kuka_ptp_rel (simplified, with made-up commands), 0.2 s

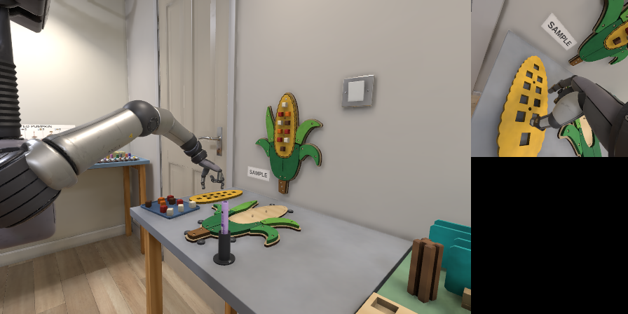R joints 122 -17 33 53 -59 -64 87, 622 62 50, -1 0 -100, 84 -54 -1, 39, tips 13 4 105, 13 75 105, 5 37 62, -8 34 55. Torso joints 606. Base. Camera 99 -676 286, 65 75 -13, 76 -65 2

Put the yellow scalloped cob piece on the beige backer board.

PTP_REL {A1 -1.62, A2 -0.61, A3 -0.42, A4 -1.54, A5 -0.35, A6 0.48, A7 -0.38}
